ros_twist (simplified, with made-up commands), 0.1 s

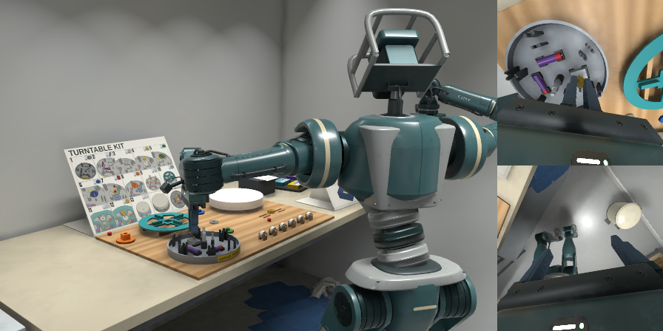R 307 -293 263, -1 0 -100, 0 -100 0, 110. L 247 505 66, 0 0 -100, 100 9 0, 13. Base. Camera -1096 687 531, 95 -25 -20, -25 -97 1

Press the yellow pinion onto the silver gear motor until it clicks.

right_twist: {linear: {x: 0.000, y: 0.000, z: 0.000}, angular: {x: 0.00, y: 0.00, z: 0.00}}
right_gripper: {position: 0.110}
left_twist: {linear: {x: 0.000, y: 0.000, z: 0.000}, angular: {x: 0.00, y: 0.00, z: 0.00}}
left_gripper: {position: 0.000}
cmd_vel: {linear: {x: 0.000, y: 0.000}, angular: {z: 0.00}}
